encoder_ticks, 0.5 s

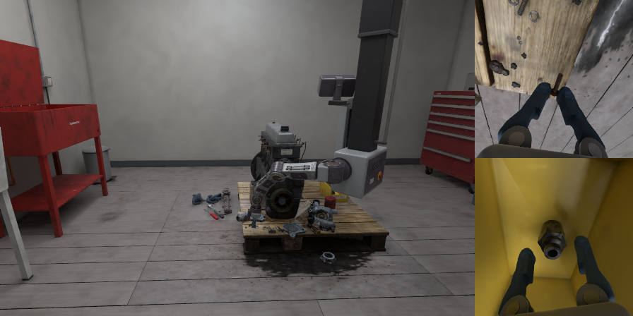R joints 84 45 -3 46 -12 -35 -18, 367 -555 59, 8 -3 -100, 32 95 0, 52. L joints 87 23 36 62 39 -15 6, 458 300 58, 6 7 -100, -72 69 1, 9. Torso joints 17. Base. Camera -446 1326 854, 69 -67 -27, -70 -71 0
3002,2556,2009,2570,1910,1655,1844,52,3041,2314,2458,2749,2487,1877,2113,9,17,0,0,2048

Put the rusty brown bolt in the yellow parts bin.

3250,2545,1853,2763,1937,1663,1799,52,3253,2319,2511,3171,2621,1989,2127,0,17,0,0,2048
